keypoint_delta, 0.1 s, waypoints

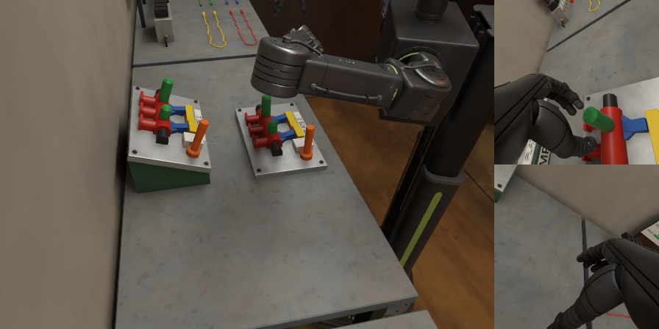R 151 473 1265, 0 100 0, -97 0 23, 81, tips 13 -10 103, 18 89 104, 3 90 105, -11 90 102, -24 88 86. L 88 577 961, 0 100 1, 66 1 -75, 38, tips 13 -14 104, 20 -64 105, 5 -64 105, -8 -33 53, -18 -32 48. Base. Camera 749, 0 68 73, 100 0 0

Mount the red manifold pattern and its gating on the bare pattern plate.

R500500500500499500500500500t500500500 L538461464497499502503500496t500499500i500500500m500500500r500500502l500500501 B501500501
